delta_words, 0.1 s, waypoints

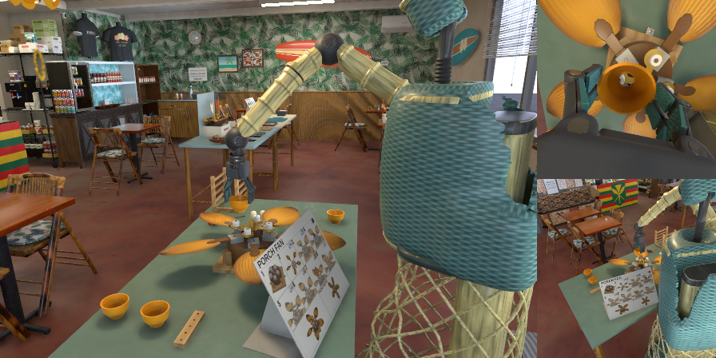R -122 482 1422, 1 100 -1, 97 -1 -25, 81. Base. Camera 1491, -1 27 96, 100 2 0

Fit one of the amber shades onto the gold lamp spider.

R left 15 down 20 near 15 cw 1 close 1
